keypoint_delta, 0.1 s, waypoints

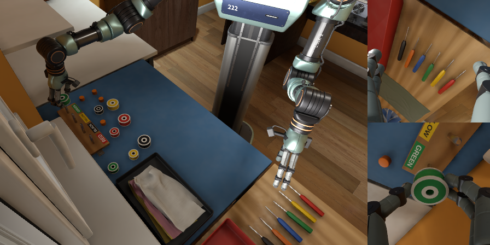R -450 736 712, -17 99 4, -21 0 -98, 44, tips 0 -31 145, 12 30 146, -12 30 147. L 338 672 376, -15 92 -38, 33 40 85, 126, tips 0 75 145, 12 -74 147, -12 -74 147. Base. Camera 837, 4 77 63, 100 -5 0

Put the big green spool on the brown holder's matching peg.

R494503500497500484504500513t500517495i500487497m500486497 L500500500t500499500i500501499m500501500 B500500500
